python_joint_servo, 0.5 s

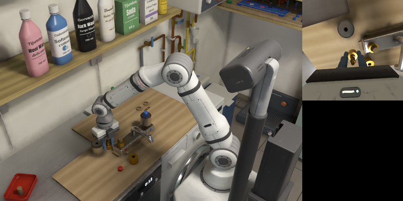R joints -25 26 107 -1 48 34, 516 211 100, -1 -1 -100, -16 -99 1, 28. Torso joints 480. Base. Camera -306 886 1147, 51 -61 -61, -77 -64 0
arm.servo_j([-0.436, 0.446, 1.864, -0.010, 0.846, 0.600])
arm.gripper.move(0.028)
torso.move(0.480)
base.move(0.000, 0.000, 0.000)

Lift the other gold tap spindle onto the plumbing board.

arm.servo_j([-0.501, 0.586, 1.833, -0.004, 0.734, 0.661])
arm.gripper.move(0.000)
